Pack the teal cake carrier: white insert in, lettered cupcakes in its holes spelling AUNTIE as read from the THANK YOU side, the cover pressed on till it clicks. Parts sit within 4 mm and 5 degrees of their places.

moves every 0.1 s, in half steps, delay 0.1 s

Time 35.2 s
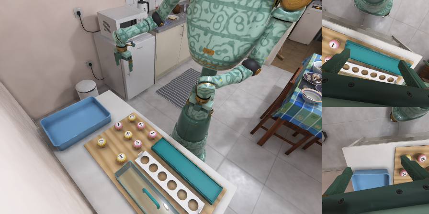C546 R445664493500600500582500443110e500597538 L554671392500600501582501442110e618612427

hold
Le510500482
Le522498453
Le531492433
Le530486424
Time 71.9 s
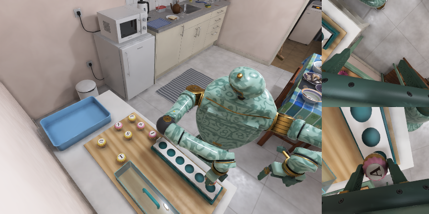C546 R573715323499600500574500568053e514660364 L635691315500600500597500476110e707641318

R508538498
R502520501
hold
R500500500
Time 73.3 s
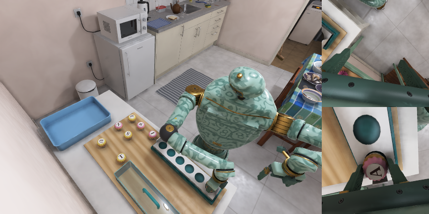C546 R575728321500600500572500570053e516669363 L634691315500600500597500476110e707641318

hold
hold
R500498500500500500519
hold
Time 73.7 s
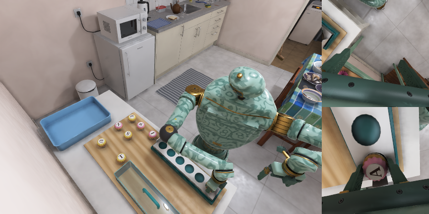C546 R575730321500600500572500570053e515669363 L634691315500600500597500476110e707641318

hold
hold
R502496501
R502480501
R498460504500502500500
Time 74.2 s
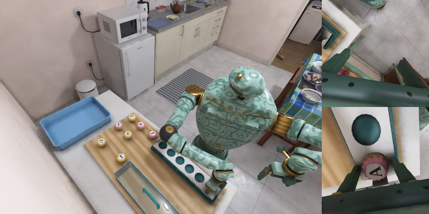C546 R575729321500600500572500570072e516669363 L634691315500600500597500476110e707641318

R487440507500508500500
R472432514500518500500e474454518
R437452527500538500500
R407480541500556500503
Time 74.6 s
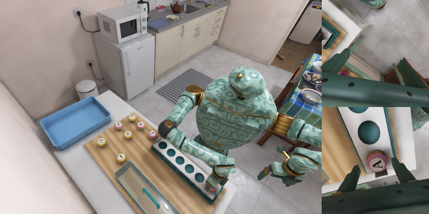C546 R572718323500600500576500565072e513661365 L635691315500600500597500476110e707641318

R390498547501566498500
R385500549503568499500
R384502551503570499500
R386502552502570501500
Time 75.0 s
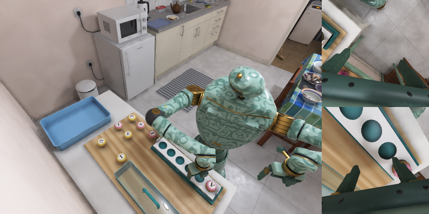C546 R550716332500600499597500526075e496656380 L634691315500600500597500476110e707641318

R384502551502570501500
R385500549500570500500
R384502551501570498500
R384502551503570499503
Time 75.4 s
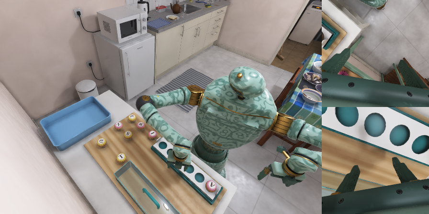C546 R526716342500600499597500475075e484654400 L634691315500600500597500476110e707641318

R384502551502570501500
R384502551502570501500
R384502551502570501500
R384502551502570501500
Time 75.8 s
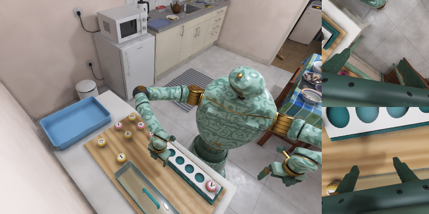C546 R499716353500600500568499427078e477656425 L634691315500600500597500476110e707641318

R384502551500570500500
R384502551500570500500
R385502553502570501500
R386502552502568501503
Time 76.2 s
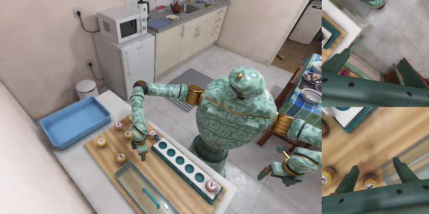C546 R478716362501600499529499404078e477659435 L634691315500600500597500476110e707641318

R386502552502568501500
R384502551500570500500
R383502552499570502500
R386502552501570503500
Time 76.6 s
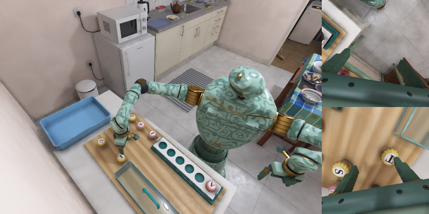C546 R454717373501600500479500402081e478661441 L634691315500600500597500476110e707641318

R389502549501568503500
R396500546502562501500
R410500540502554501500
R427500533501544503500
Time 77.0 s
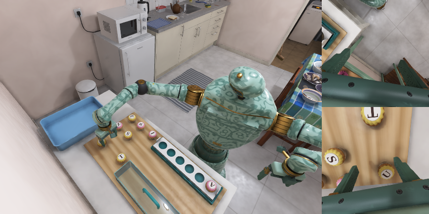C546 R431717383501600500436500424081e477661438 L634691315500600500597500476110e707641318

R448500524501532503500
R464500517501522503500
R479500509e501492485
hold
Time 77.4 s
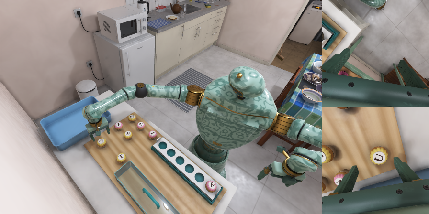C546 R419717388501600500418501442081e477661431 L634691315500600500597500476110e707641318

hold
hold
R499512497
R497528494
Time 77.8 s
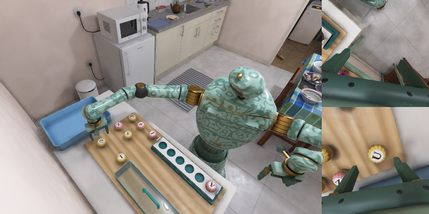C546 R418717388500600500418500443081e477660431 L634691315500600500597500476110e707641318

R494544490
R494552490
R497554494
R498552499499502502500
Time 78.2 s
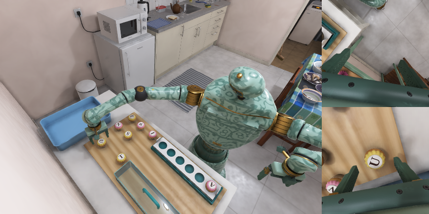C546 R417726386500600500418500443081e477663426 L634691315500600500597500476110e707641318

R500540500
R500526500
R500512500
hold
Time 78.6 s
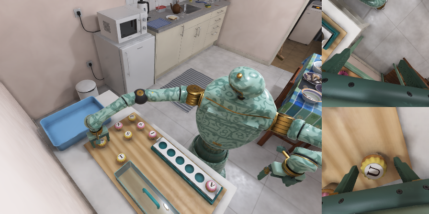C546 R417735386500600500417500444081e477667425 L634691315500600500597500476110e707641318

R499500502
hold
hold
R502498501500500500475
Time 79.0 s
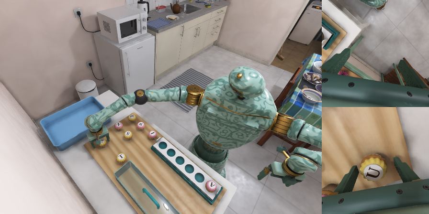C546 R417736386500600500417500444081e477667425 L634691315500600500597500476110e707641318

hold
hold
R500500500
R500500500500500500495
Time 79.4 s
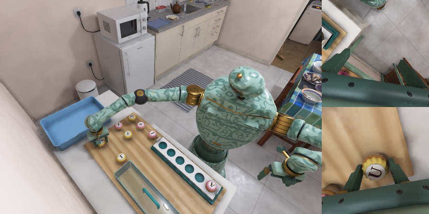C546 R417735386500600500417500444057e477667425 L634691315500600500597500476110e707641318

hold
hold
hold
hold
hold
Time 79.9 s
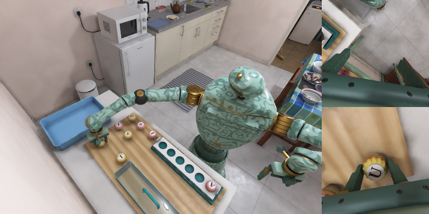C546 R417735386500600500417500444053e477667425 L634691315500600500597500476110e707641318

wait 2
R500480500
R500458500
R502428501
R507408499500496500500
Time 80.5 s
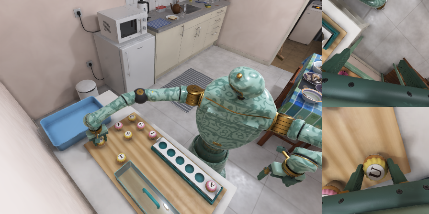C546 R417730386500600500417500444053e477665425 L634691315500600500597500476110e707641318

R530406491500478500500
R555420482503458499500
R575452475503442499500
R587482470500434500500e501494544
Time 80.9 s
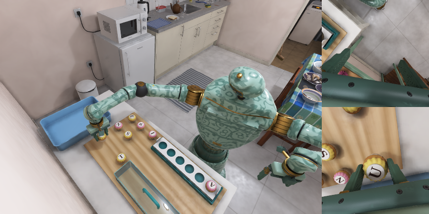C546 R424712383499600500431500428052e477659432 L634691316500600500597500476110e707641318

R590498469500430500500
R592500468501430498500
R592500468501430498500
R592500468501428498500
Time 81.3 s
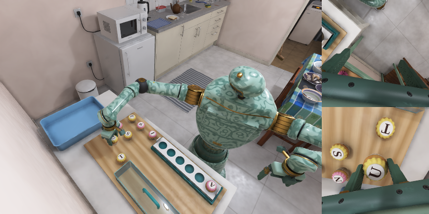C546 R445711376499600500480500402052e478659441 L634691315500600500597500476110e707641318

R595500467501428498500
R595500467501430498500
R592500468501430498500
R592500468501428498500
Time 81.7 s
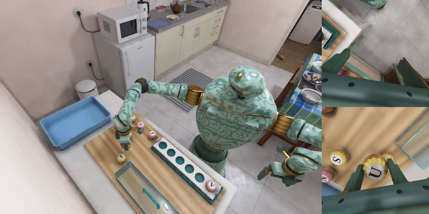C546 R462711370499600500525500403052e478660441 L634691315500600500597500476110e707641318

R593500466501428498500
R592500468501430498500e497488471
R594500469501430498500
R592500468500428500500
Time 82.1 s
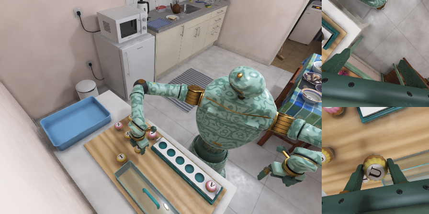C546 R481711363499600500570501428052e477658436 L634691315500600500597500476110e707641318

R592500468500428500500
R592500468501430498500
R592500468501432498500
R592500468500432500500
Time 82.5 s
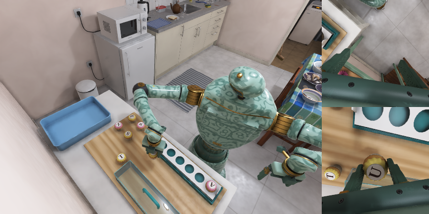C546 R501711356499600500596501473052e477657426 L634691315500600500597500476110e707641318

R591498470500430500500
R591498470501430498500
R591500470501430498500
R591500470498430499500
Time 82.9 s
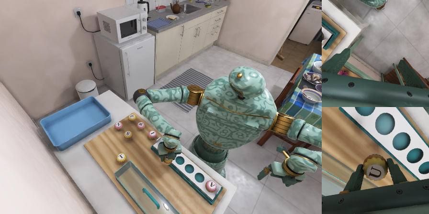C546 R522711349499600501595500531052e481656408 L634691315500600500597500476110e707641318

R590498469498432499500
R590498469500432500500
R590500469500430500500
R591500470498430499500
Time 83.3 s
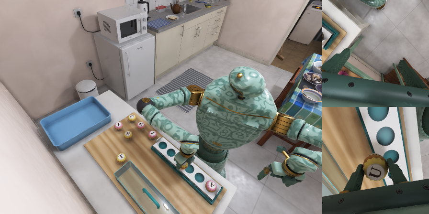C546 R539711343499600501572500569052e486656395 L634691315500600500597500476110e707641318

R590500469498432499500
R587504470500434500500
R570526476500448500500
R547546485498464499500
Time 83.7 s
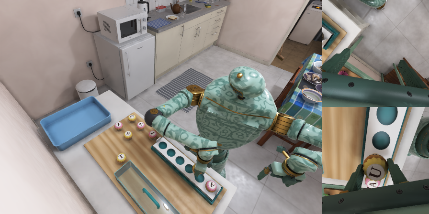C546 R558712336499600501530499595052e497659379 L634691315500600500597500476110e707641318

R523548492498482499500
R505538498
R499522502
hold
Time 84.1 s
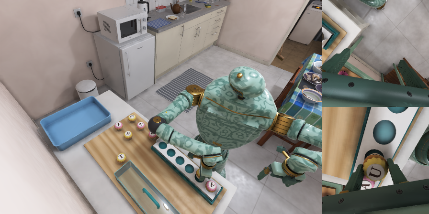C546 R562722335500600501519500598052e501666374 L634691315500600500597500476110e707641318

hold
hold
R500508496
R501518494498500499500
R500524496
